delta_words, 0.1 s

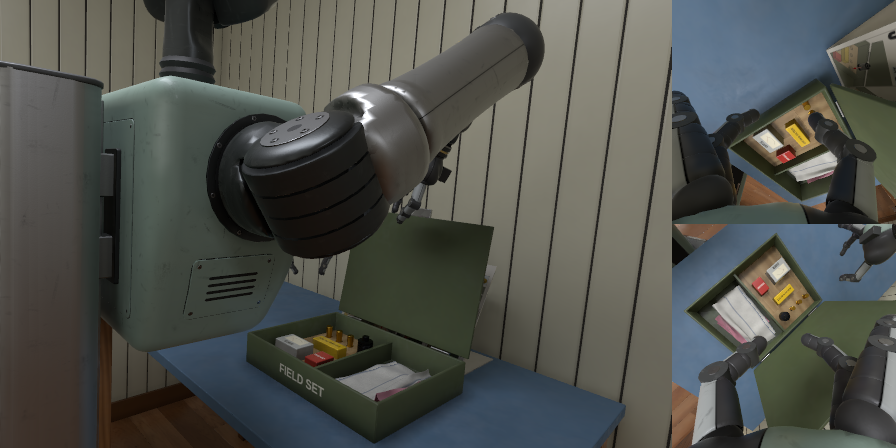R 147 65 968, -38 89 24, -10 -30 95, 40, tips 0 -29 145, 23 100 131, 0 28 146, -23 103 129. L -60 267 1217, 2 100 2, 100 -2 8, 57, tips 0 38 145, 23 -102 130, 0 -36 146, -23 -102 129. Base. Camera 1266, 1 11 99, 100 -7 0

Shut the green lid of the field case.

R right 21 up 18 away 40 tipaway 1 cw 10 tipleft 9t500500500i500503497m500500500r500499501 L left 22 up 3 away 21 tipnear 1 ccw 4 open 1t500501500i500499499m500500500r500500500 B500500500
